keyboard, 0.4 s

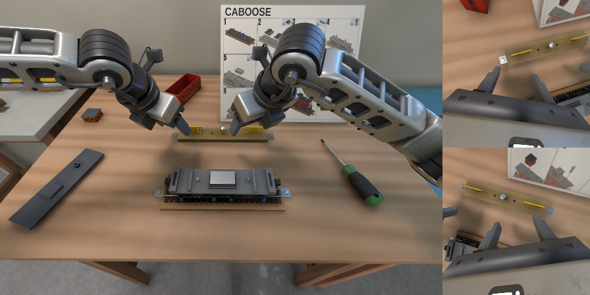R 63 295 336, -18 91 38, 89 -1 46, 67. L -115 301 342, 20 90 39, 88 0 -47, 66. Base. Head 0 48. Camera 386, 0 74 67, 100 0 0

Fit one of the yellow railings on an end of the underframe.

R> d23 f11 w42 i1 e21 j1 z4 L> d25 f14 w37 q20 z6
